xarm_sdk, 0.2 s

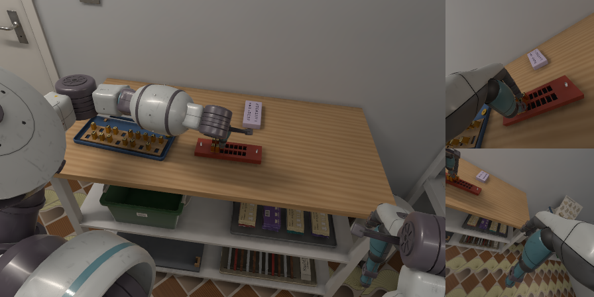R 469 -596 237, 0 0 -100, 100 0 0, 119, tips 21 -13 152, 30 130 154, 6 130 155. L 783 -99 80, 14 4 -99, -90 -41 -15, 1, tips 22 -42 153, 24 -73 155, 9 -55 79. Base. Camera 20 -418 831, 67 27 -69, 43 -90 6
right.set_servo_cartesian([469.1, -595.6, 237.2, -180.0, 0.0, 90.0])
right.set_gripper_position(850)
right.move_thumb(21.3, -13.5, 151.9)
right.move_index(29.9, 129.6, 153.6)
right.move_middle(5.7, 130.3, 154.5)
left.set_servo_cartesian([782.7, -99.0, 79.9, -171.6, -1.4, -65.5])
left.set_gripper_position(10)
left.move_thumb(22.4, -42.1, 152.9)
left.move_index(24.0, -72.5, 155.0)
left.move_middle(8.5, -55.3, 78.8)
base.move(0.0, 0.0, 0.0)

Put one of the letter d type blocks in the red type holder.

right.set_servo_cartesian([469.1, -595.6, 237.3, -180.0, 0.0, 90.0])
right.move_thumb(21.3, -13.4, 152.0)
left.set_servo_cartesian([782.8, -98.9, 75.1, -171.5, -1.4, -65.3])
left.set_gripper_position(3)
left.move_thumb(25.4, -59.1, 147.8)
left.move_index(26.7, -55.8, 148.4)
left.move_middle(8.5, -55.4, 78.8)
base.move(0.0, -0.1, 0.0)
